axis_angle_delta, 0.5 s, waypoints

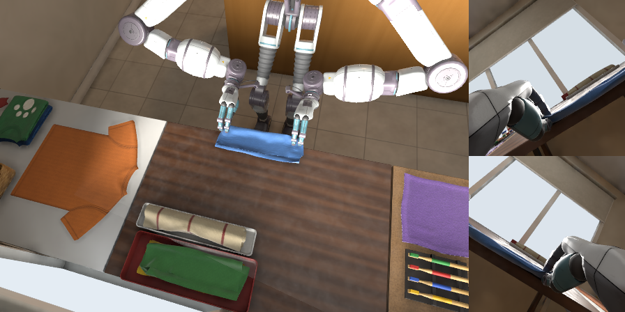R 509 -145 795, 76 0 -65, 65 1 76, 0, tips 22 57 152, 29 75 154, 6 70 153. L 507 140 797, 76 0 -65, -65 0 -76, 0, tips 22 -55 150, 30 -73 154, 6 -70 153. Base. Camera 1101 118 1812, -42 -17 -89, -26 96 -7

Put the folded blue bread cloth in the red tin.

right position: 0.1 0.0 0.7; thumb: 0.3 2.5 -1.2; index: 0.0 -1.8 -0.7; middle: 0.0 -0.6 -0.3
left position: 0.1 0.0 0.7; thumb: 0.3 -1.8 -0.8; index: -0.1 1.9 -0.7; middle: 0.0 0.6 -0.2
base: 0.0 0.0 0.0
